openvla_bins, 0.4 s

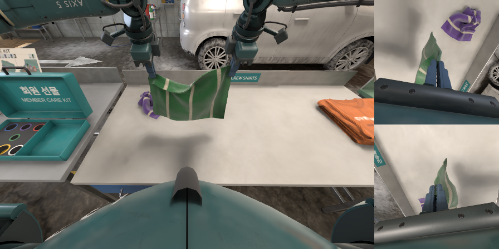R 157 -184 456, 0 44 90, -1 90 -44, 3. L -123 -181 459, 0 44 90, 0 -90 44, 4. Base. Head 0 48. Camera 1391, 0 -67 -74

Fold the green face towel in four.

130 128 134 130 127 127 0 126 131 137 128 128 128 0 128 128 128 128 128
